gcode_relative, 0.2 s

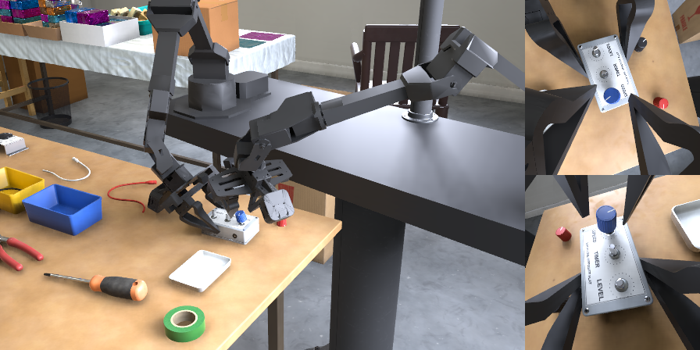R 390 -101 21, -20 70 -69, 96 26 -1, 59. L 387 -48 63, -14 -40 -91, -95 31 1, 40. Camera 1050 620 586, -66 -61 -43, -67 74 -2

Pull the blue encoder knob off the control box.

T1 G91 G1 X0.0 Y0.0 Z0.0 A0.0 B0.0 C0.0 S54.8
T2 G91 G1 X-0.1 Y0.2 Z-3.4 A0.0 B0.0 C0.0 S39.6
